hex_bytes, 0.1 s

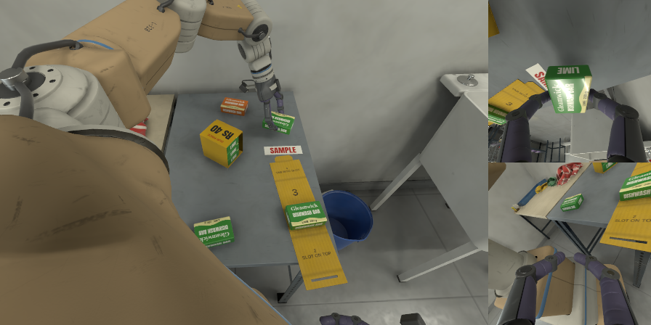R 143 513 33, -79 45 42, 62 54 57, 13, tips 0 -15 146, 0 14 147. L 106 504 572, 35 93 -13, 37 -1 93, 52, tips 0 34 146, 0 -34 146. Base. Head 53 51. Camera 1376, 0 78 62, 100 0 0

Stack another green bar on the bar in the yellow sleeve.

8008047FE800800800E5980080080080080080076075A82F8D9800A03B40800800800800800800800800800800800
